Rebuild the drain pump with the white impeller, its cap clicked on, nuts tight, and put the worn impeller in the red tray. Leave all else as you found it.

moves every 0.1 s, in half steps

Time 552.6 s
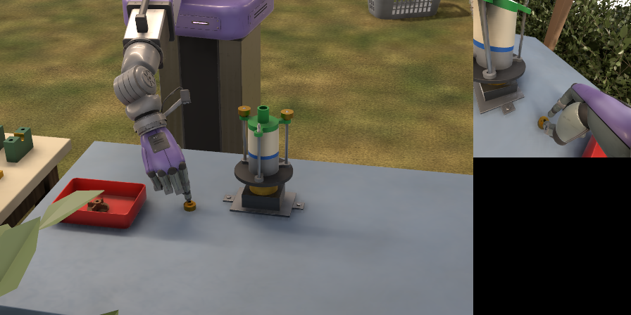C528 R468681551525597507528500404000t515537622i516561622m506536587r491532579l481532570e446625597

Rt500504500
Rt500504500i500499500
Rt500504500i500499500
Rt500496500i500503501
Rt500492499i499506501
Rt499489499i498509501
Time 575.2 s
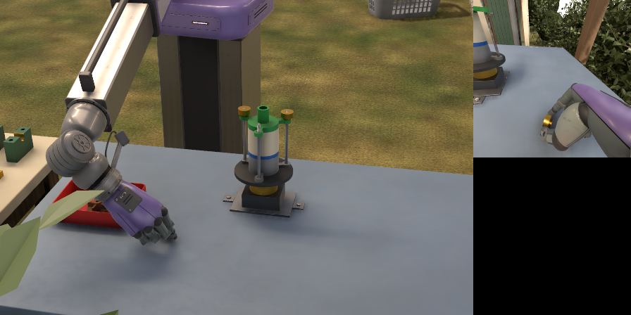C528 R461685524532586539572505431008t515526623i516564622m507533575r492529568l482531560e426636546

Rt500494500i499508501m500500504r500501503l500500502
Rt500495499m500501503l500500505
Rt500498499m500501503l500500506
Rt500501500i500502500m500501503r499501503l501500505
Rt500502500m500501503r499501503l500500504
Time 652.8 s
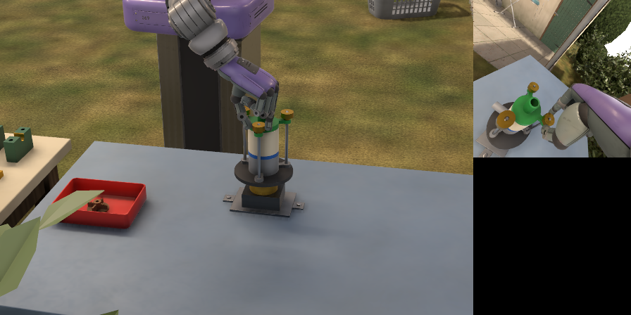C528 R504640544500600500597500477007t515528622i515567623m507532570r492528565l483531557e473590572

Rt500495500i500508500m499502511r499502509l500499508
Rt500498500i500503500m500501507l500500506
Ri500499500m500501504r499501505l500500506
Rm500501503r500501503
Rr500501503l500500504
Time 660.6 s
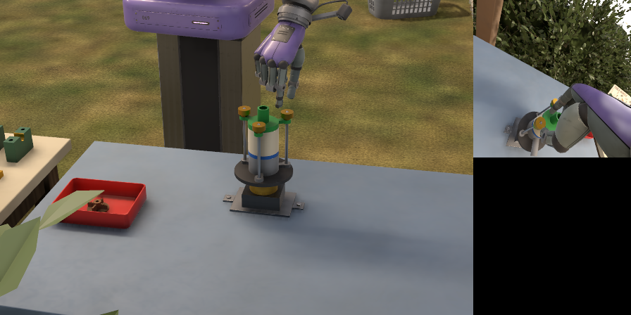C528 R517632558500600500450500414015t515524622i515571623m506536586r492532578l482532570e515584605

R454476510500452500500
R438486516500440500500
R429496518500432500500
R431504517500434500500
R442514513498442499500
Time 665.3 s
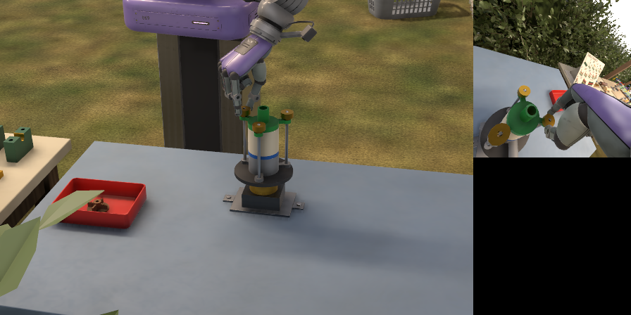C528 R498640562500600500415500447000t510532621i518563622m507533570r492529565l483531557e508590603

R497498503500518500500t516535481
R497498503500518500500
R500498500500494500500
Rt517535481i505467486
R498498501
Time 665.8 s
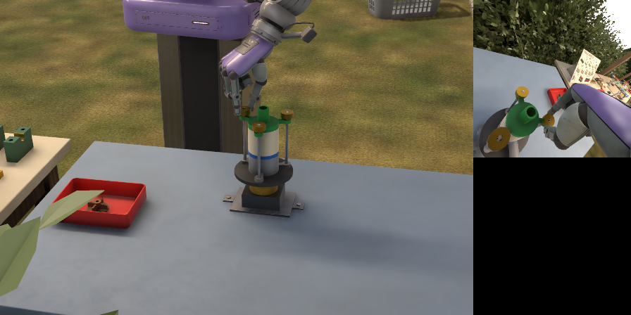C528 R498640562500600499414499450001t512532621i517563622m507533570r492529564l483531556e509590602

hold
Rt515535480i506468487
R498498499500496500500t508519492i502483495r500500499
R498498499500484500500t499500500i501500500r500500501l501500500
R498498501501476498500t499500500i500501500r499500500l500500499
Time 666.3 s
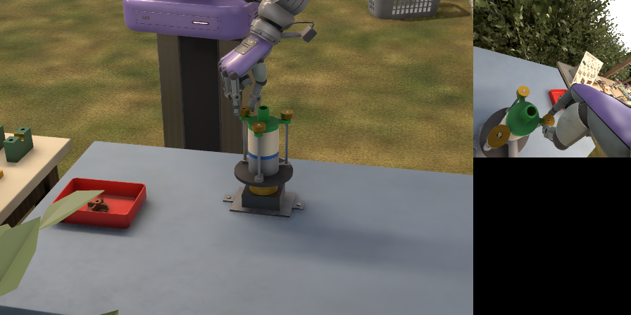C528 R498640562500600499416499445003t513530622i516563622m507533570r492529565l483531556e508590603

R498498501501472498500t499500500r500500499l499500500
R498498501500478500500t500500499i500501500r500500499l500500501
R498498501500488500500l500500501
Rt500496499i500505500m500500501r500500501
Rt501493500i499507500m500502505r500501505l500499505
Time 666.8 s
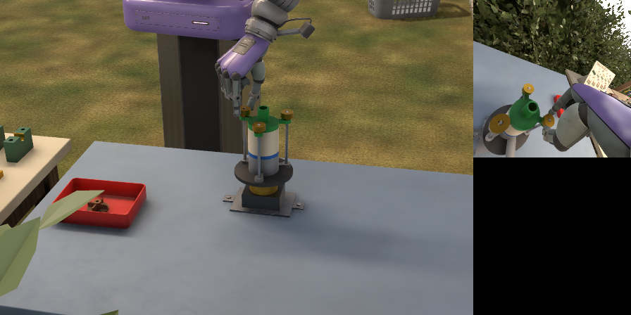C528 R498640562500600500426500433007t512528621i516566623m507533570r492529565l483531556e504590606

Rt502494500m500501510r500501506l500500509
R499498502t502498501m499502512l500501510
Ri500500501r499500503l500501507
Rm499502504r499501503l500501506
Rt501501500m500501503r499501503
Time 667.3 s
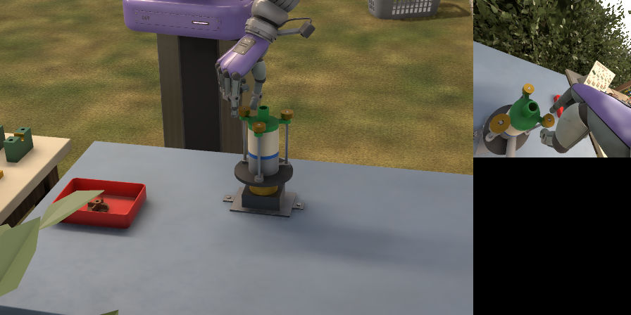C528 R498640562500600500426500433016t514523622i515572623m506535583r492530573l482531566e505590606

R498494501m500501503r500501503l500501502
R498478501r500501503l500501502
R498460501500498500500m500501502l500501502
R500458500500488500500
R501468498500474500500
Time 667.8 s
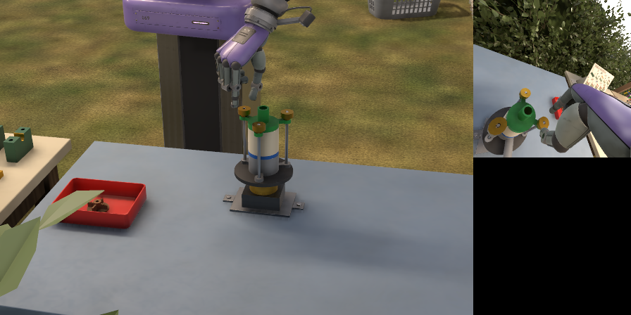C528 R498634562500600500428500431015t515524622i515571623m506536586r491531578l481532570e504585606

R502480492500454500500
R504484486500440500500
R505488481498430499500
R506490477498426499500
R506494477499424498500
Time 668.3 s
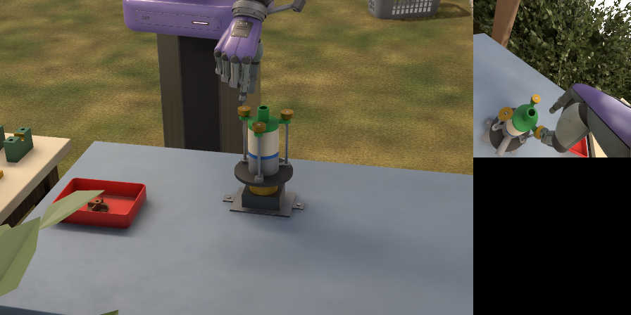C528 R500631558500600500472500404015t515524622i515571623m506537586r491531578l481532570e494582609

R506494477501424498500
R506496477499426498500
R507498475499424498500
R506498477499424498500
R506498477499424498500
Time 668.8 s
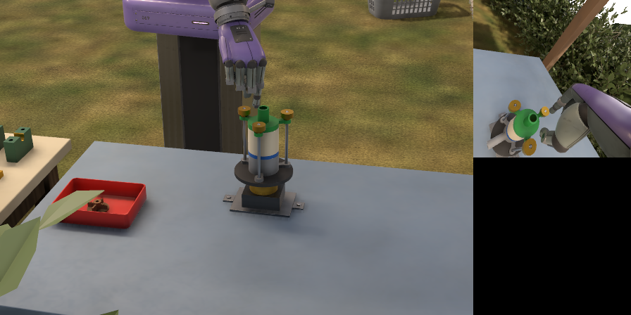C528 R502630551500600501537501407015t515524622i515571623m506537586r491531578l481532570e481581600

R506500477501426498500
R507504475500424500500
R506506477501424498500
R506508479501426498500
R505510483501432498500
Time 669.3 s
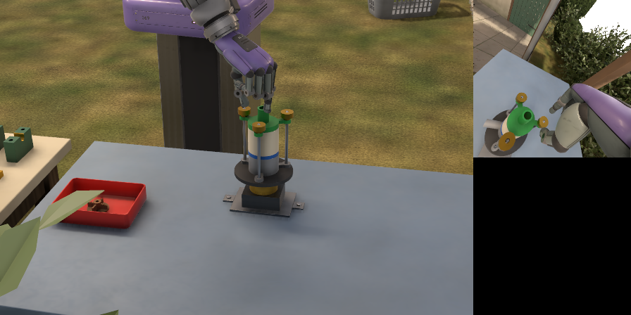C528 R504631545499600500587500450015t515524622i515571623m506537586r491531578l481532570e474582581

R505514489501444498500
R501522496501464498500
R498530499500482500500
R498532501
R499528502502498501500
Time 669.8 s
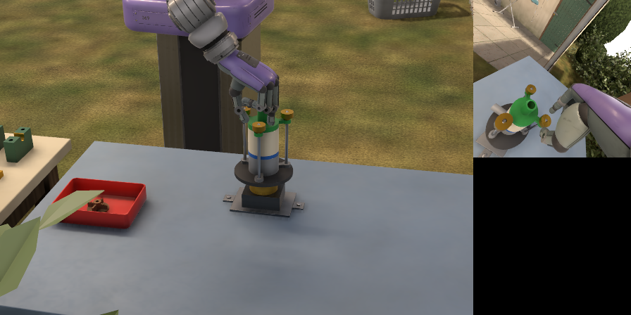C528 R504638543500600500597500477015t515524622i515571623m506537586r491531578l481532570e473588571

R499516502500494500500
R499504502500484500500
R497498503500454500500
R498498501500422500500
R500498500500404500500
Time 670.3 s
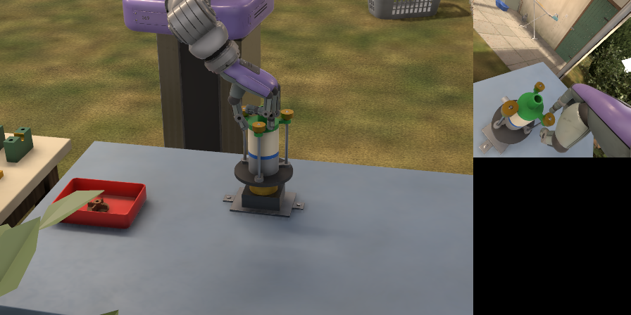C528 R504640544500600500600500507015t515524622i515571623m506537586r491531578l481532570e473590563

R499498502500406500500
R499496502502432501500
R498496501502464501500
R498498501502488501500
R499498504
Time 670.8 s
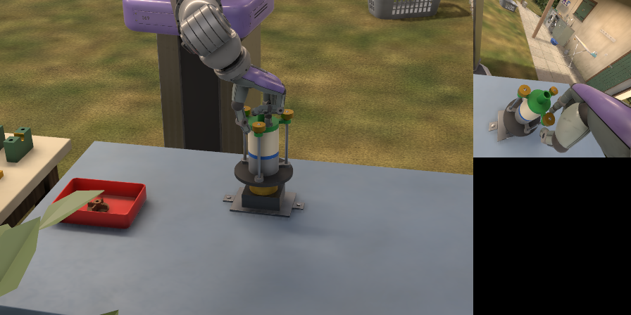C528 R504640543500600500584501554015t515524622i515571623m506537586r491531578l481532570e479590550

hold
hold
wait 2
R499498502499498498500
Rt500503500i500493499
Rt500505500i500491499
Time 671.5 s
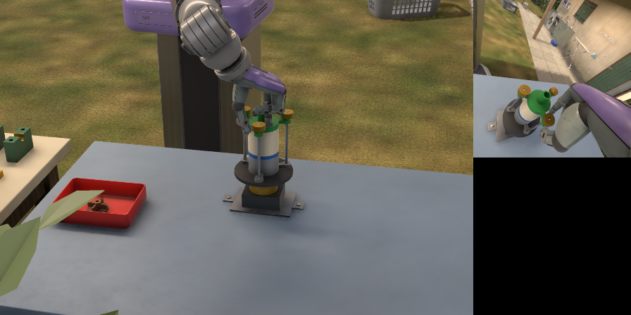C528 R505640543501600500584500555014t515524622i515570623m506537586r491531578l481532570e479590550

Ri500493499
Rt500504500i500502500
Rt500504500
Rt500504500
Rt500505500i500503500
Rt500506498i500496500l501500500
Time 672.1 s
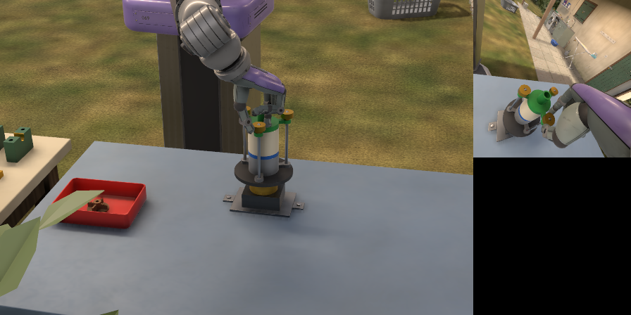C528 R504640543500600500584500554007t515531622i515569623m506537587r491531578l481532570e479590550

Rt502519492i503482496m500498497r500499496l501500498
Rt504531484i505468489m500498496l502499496
Rt505533482i506466487m500498496r500499496
Rt504534482i505466486m500498496r500499496l502500496
R499496504500502500500m500498496r500499496l502500496
R499496504500508500500m500499496r500499496
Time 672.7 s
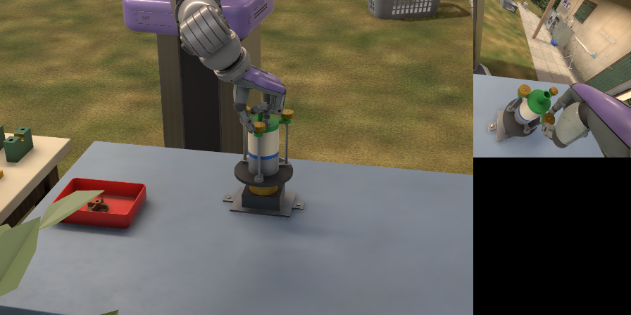C528 R504640543501600500584500554001t516533622i516565622m506534581r492530573l483531564e479590550

R499496504500522500500m500499496r500499496l501499496
R499496504500538500500m501499496r500499496l500499496
R499496504500548500500t506534481m501499496r500499496
R499496502500552500500m500499496r500499496l500500497
R499496502498554499500m500499496r500500496
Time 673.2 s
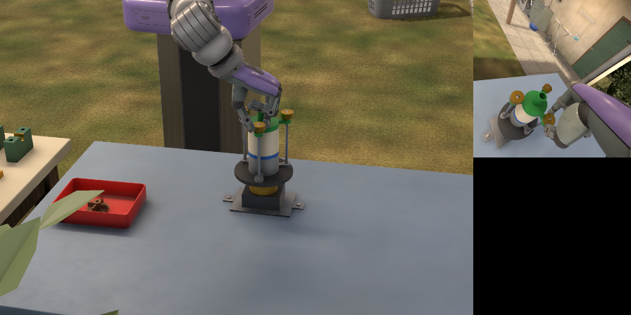C528 R504640544500600501597500524000t511534621i517565623m507532575r492528568l483530559e474590558

R499496502498554499500
R500496500498554499500t513534481m500500497r500500497
R501496498498554499500
R499496498498554499500t517534481m500501498r500500497
R499496498498554501500
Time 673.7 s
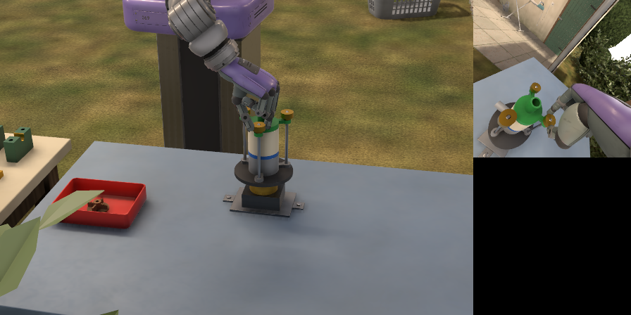C528 R505640544501600500598500478000t505535620i519563622m507532571r492528565l483531557e473590571

R497496497498556501500t521534481
R497496497498556499500t522534480
R495496497498556499500t523535480i502470487
R495496497499556502500t524535480
R497496497499556502500t525535479
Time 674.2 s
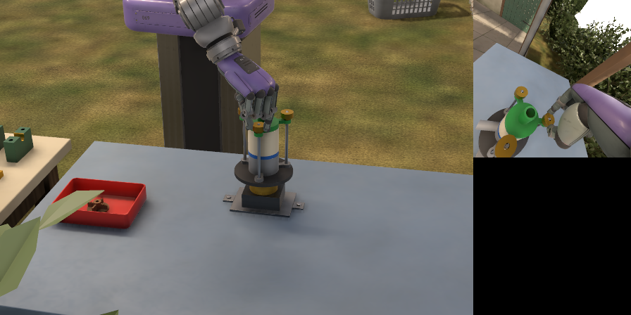C528 R504640543500600500577500436000t508536620i517563622m507533570r492528564l483531557e476590583

R500496506500554500500
R501496504500498500500t509530483i505469486
Rt507528485i506469487
hold
Rt507513493
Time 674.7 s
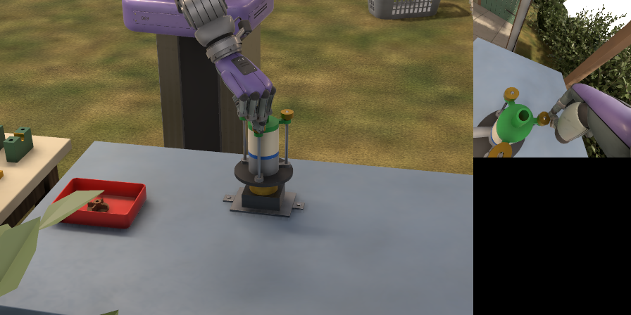C528 R503640541500600500570500429000t511553613i516557621m507533570r492528564l483531557e477590584

Rt508518491i507468483
Rt508519491i507467483
R499496504500500500500
hold
Rt509521489
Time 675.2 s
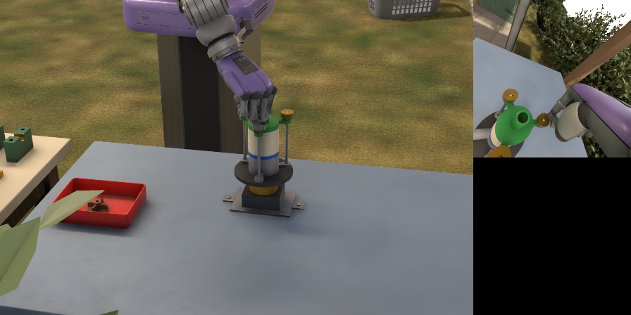C528 R504640541500600499570500428000t510552615i517556621m507533570r492528564l483531557e477590584

Rt510522488i507468483
R498498508
Rt509522487
hold
R497496512500496500500t509521487i507471484
R498498514502484501500t507508495i504483493m500500502r499500502l500500502
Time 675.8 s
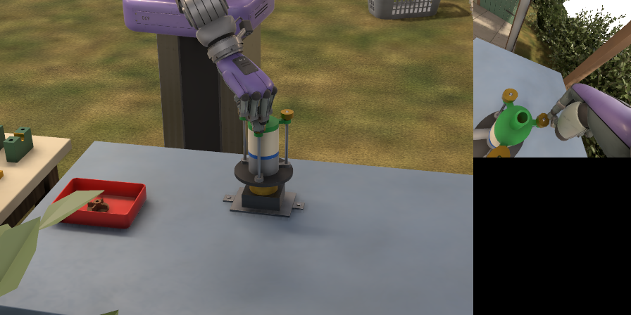C528 R504640541500600499571499429000t509553615i517554621m506534571r492528564l483531557e477590584

R497500518502474501500t505485503i501504501m500500507r499502509l500501509
R497498518502468501500t503470505i500517503m500503513l500500510
R498498516502470501500t503466506i501519502m500502510r500501506l500502511
R502502509500480500500t505466506i500515501r500501503
R499504502500492500500t505481503i499506500m500501506r500501503l500502504
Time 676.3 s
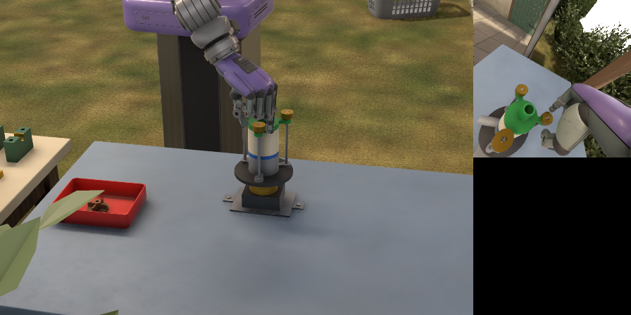C528 R504640543500600500583500445018t513522620i517574623m506535581r492530575l482532568e474590580

R498500501t501498501i499499500r500501503
Rt500506500m500501503l500501502
Rt499507500i499497500m500501502
Rl500500501
Rt500502500m500500501
Ri500499500
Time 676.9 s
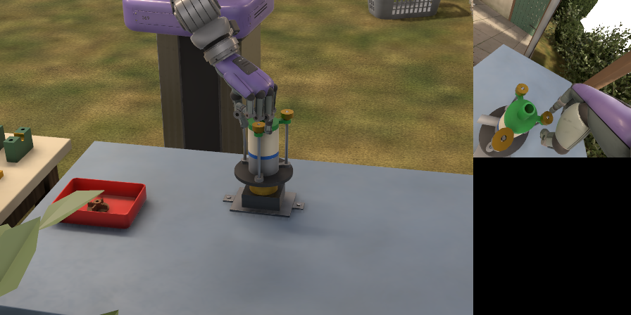C528 R504640543500600500584500446017t514523621i515572623m506537587r492531578l482532570e474590580

R499498502t501502501i500499500
R501498504500496500500
R504498507500490500500
R504496507500466500500
R501498504500434500500
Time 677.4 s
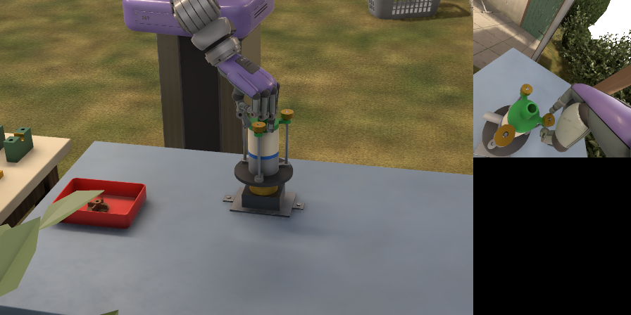C528 R505640544500600500592500460015t515524622i515571623m506536587r492531578l482532570e474590578

R498498501500410500500
R498498501500402500500
R498496501501402498500
R500496500501402498500
R498498499502420501500
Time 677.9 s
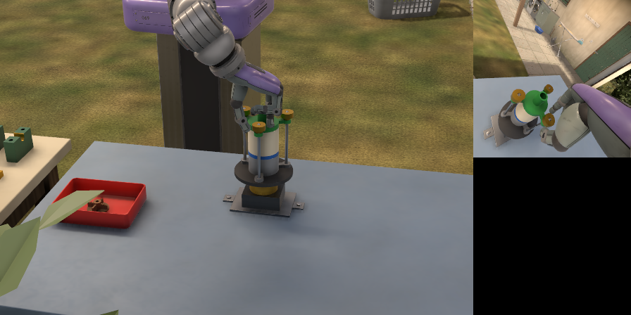C528 R505640544500600499591500542015t515524622i515571623m506536587r492531578l482532570e476590556

R498498501502454501500
R497498503502480501500
hold
R499498502500498500500
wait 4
R499496502t500501500i500498500
Rt500504500i500492499
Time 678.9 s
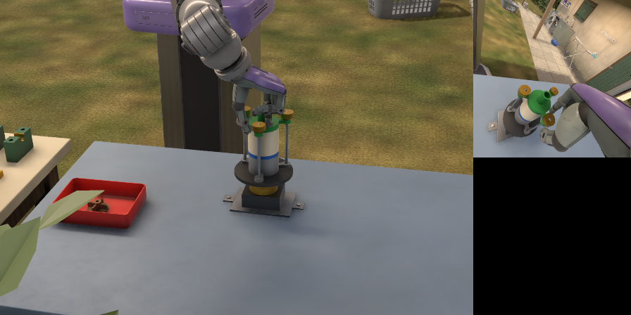C528 R504640544500600500584500554014t515525622i515571623m506536587r492531578l482532570e479590550

Rt500505500i500492499
Rt500505499
Rt500505500i500501500
Rt500500499
Rt501514495i502486497m500499498r500499498l501500499
Rt503526489i505471491m500498496r500499496l501499496
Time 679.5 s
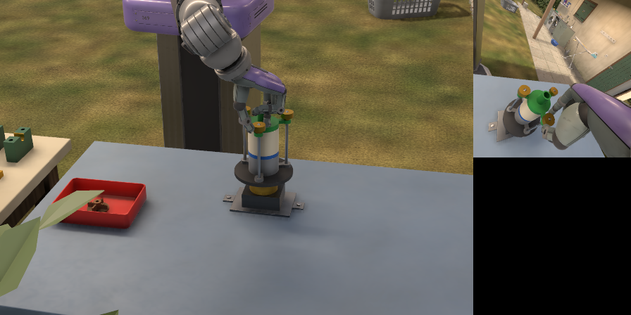C528 R505640543500600500584500554005t515531621i515566623m506536586r492531577l482532570e479590550

Rt505534483i507462485m500498496l502499496
R499498504500504500500i505464485m500498496r500499496l502499496
R499498504500510500500t504529486i502470488m500498496r500499496l502500496
R500496500500522500500t505531485i504468487m500499496r500499496l501499496
R501496498500538500500t503532484i505466486m501499496r500499496l501499496
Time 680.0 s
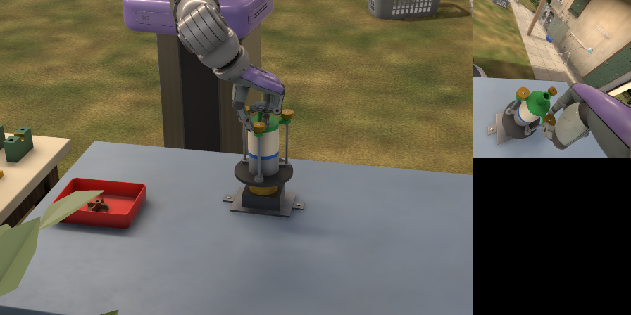C528 R504640544500600501589500545001t516532621i516564622m506533579r492529572l484531563e478590552

R501496498498550499500m501499496r500499496l500499496
R499498498498556499500m500499496r500499496
R499498496498556499500t506532483m500499496r500499496l500500498
R500498494498556499500t508532483m500499496r500499496l501501498
R498500499500488500500
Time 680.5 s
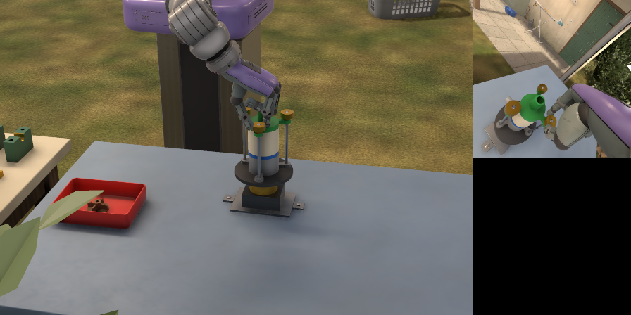C528 R504640545500600501600500504000t510532621i518562622m507532573r492528566l484531558e474590564

Rt512533483m500500497r500500497l500501498
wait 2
R499498496t510533483i504470487m500501498r499501498
hold
R498498499500500500500
hold
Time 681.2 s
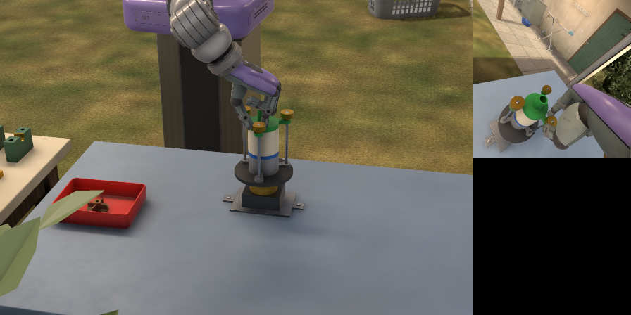C528 R504640546499600502598500521000t519537620i517559622m507533570r492529564l483531556e474590560

hold
Rt498523488i506469485
Rt497518491i507468483
hold
R493498494498498499500i506470484m500500501r500500499l501500501
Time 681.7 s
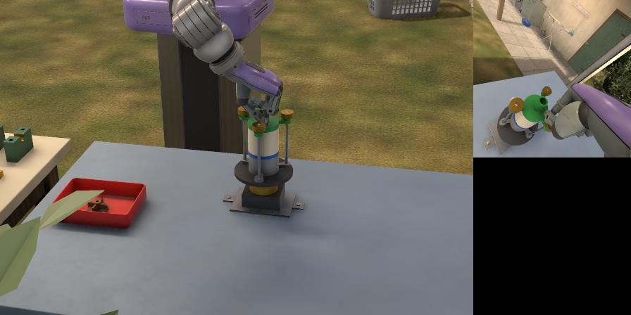C528 R505640546500600501598500521000t524553615i517556621m507533570r492529564l483531556e475590561

R492498492498488499500t494503497i503482493m500500503r500500503l501499504
R492498490498478499500t492482504i499504501m500502508r500502510l500500510
R494498492500472500500t491470506i497516502m500501513r500501509
R493500494500474500500t489467506i493519502m499502512
R496500493500484500500t487466506m499503509r499501503
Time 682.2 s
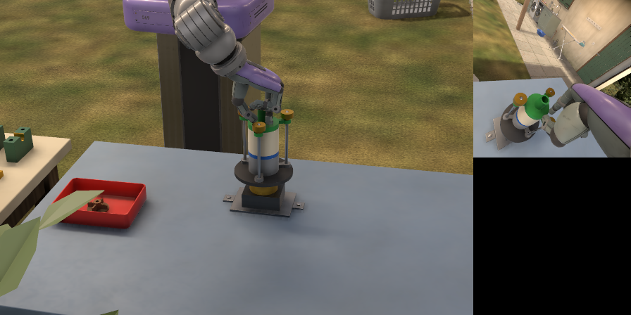C528 R504640545500600501592500539006t521532619i515572623m506534583r492530574l483531565e476590556

Rt486468505i499504500m500501503r499501503l500501502
Rt495490501m500501502l500501502
Rt501504501r500501503l500501502
Rt503510500m500501501l500501502
Rl500501502
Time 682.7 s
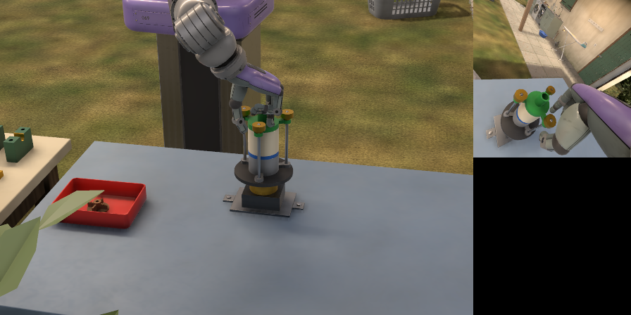C528 R504640544500600501592500540019t514520622i515573623m506536587r491531578l482532568e476590554

Rt502505500l500500503
hold
hold
R498498501498496499500r500500499
R499496498498490499500
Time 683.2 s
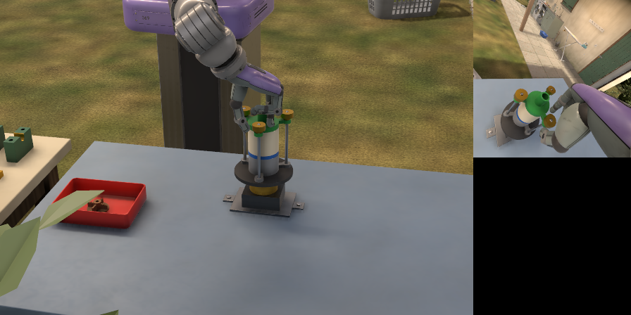C528 R504640544500600500591500542016t515523622i515573623m506536587r491532579l482532570e477590554

R499496498498486499500
R500498500498484499500
R499498502500484500500
R499498502500484500500
R498498501500488500500
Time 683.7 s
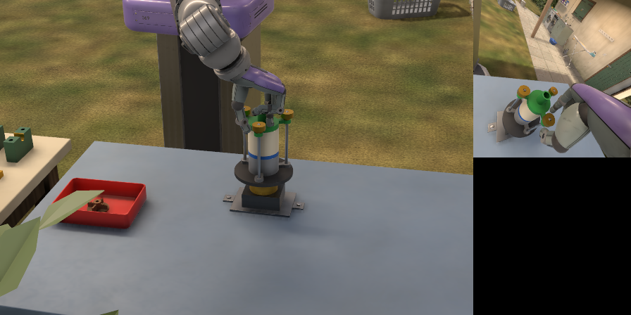C528 R504640544500600500584500554016t515523622i515573623m506536587r491532579l482532570e478590551

hold
Rt500501500
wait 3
R499496504
Rt500502500i500497500
Rt499504500i500494500
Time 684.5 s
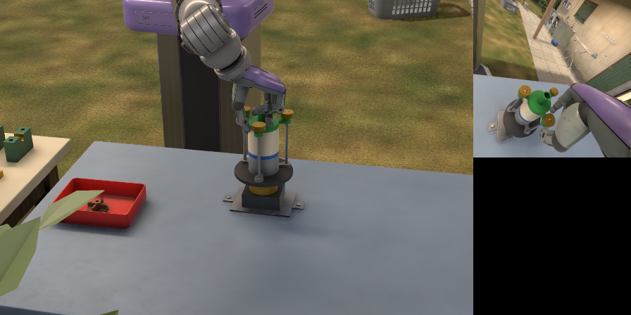C528 R504640544500600500584500555014t516525622i515572623m506536587r491532579l482532570e479590551

R499498502t499504500
Rt500504500i501494499
Rt500504500i500495499
Rt500504500i500501500
Rt500502499i500501500
Rt502515494i502485497m500499497r500499497l501500498
Rt504528487i505470491m500498496r500499496l501499496
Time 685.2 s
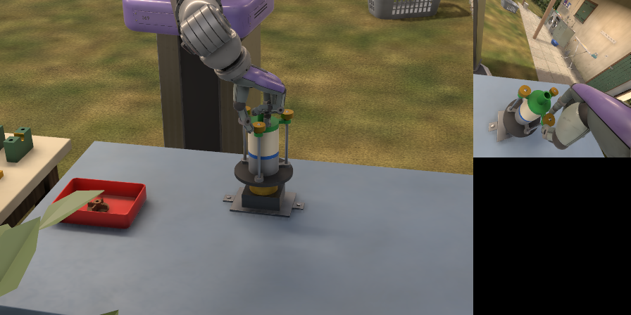C528 R504640544500600500584500555006t515531621i515567623m506536586r491531578l482532570e479590551

Rt504533483i506464486m500498496r500499496
R499496502500502500500m500498496r500499496l501499496
R500496500500508500500t503533483i506466486m500498496r500499496l502500496
R500496500500516500500m500499496r500499496
R500498500498532499500m500499496r500499496l501500496
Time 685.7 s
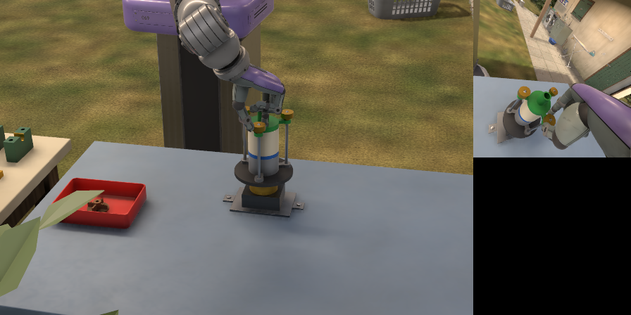C528 R504640544500600501587500550001t516533621i517564622m507533580r492530573l484531563e478590552

R500498500498546499500m500499496r500499496l500499496
R501496498498554499500m500499496r500499496l500499496
R501496496500556500500t506532483m500499496r500499496l500500497
R501498496498556499500m500499496r500499496
R498498499500482500500
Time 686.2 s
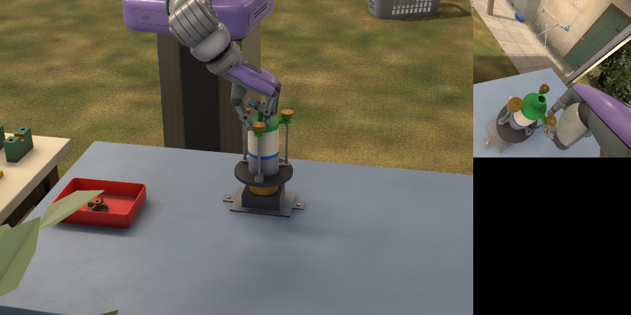C528 R504640545500600501599500514000t511533621i518563622m507532574r492528568l483530558e474590563

Rt511533482m500500497r500500497
hold
R499498496498502499500
hold
hold
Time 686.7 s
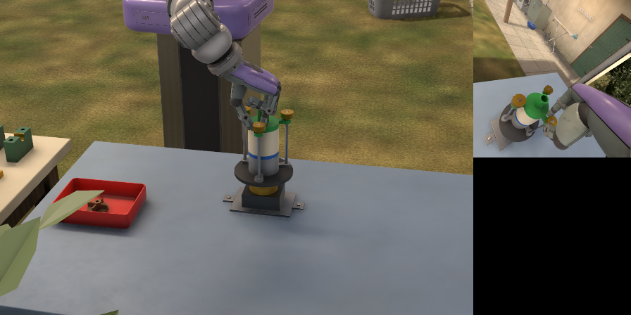C528 R504640545500600501596500526000t514533621i517561622m507532571r492528566l483531557e475590559

R498498499500500500500t509533482i504471487m500500499r500501497
hold
hold
R500498500
R498498501500500500500
